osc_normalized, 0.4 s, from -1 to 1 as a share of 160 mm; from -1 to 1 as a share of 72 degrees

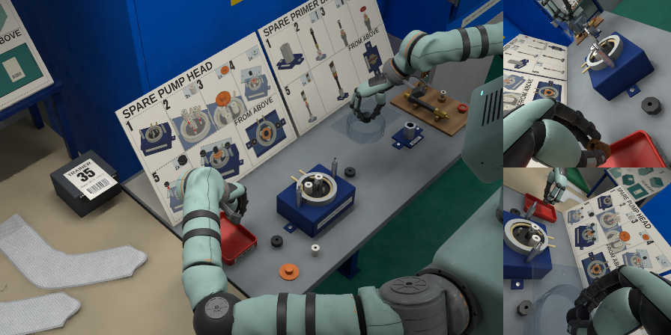R 496 -198 163, 0 0 -100, 77 64 0, 14, tips 13 25 104, 20 51 105, 6 52 106. L 547 182 80, 0 0 -100, -29 96 0, 10, tips 13 -27 104, 21 -49 106, 5 -50 105. Base. Camera -151 780 1160, 51 -48 -71, -70 -71 -3

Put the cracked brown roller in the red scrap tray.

[0.000, 0.000, 0.000, 0.000, 0.000, 0.000, 1.00, 0.000, 0.000, 0.000, 0.000, 0.000, 0.000, 0.000, 0.000, 0.000, 0.066, 0.136, -0.095, -0.002, 0.001, 0.036, 1.00, 0.000, 0.000, 0.000, 0.000, 0.000, 0.000, 0.000, 0.000, 0.000, 0.000, 0.000, 0.000]
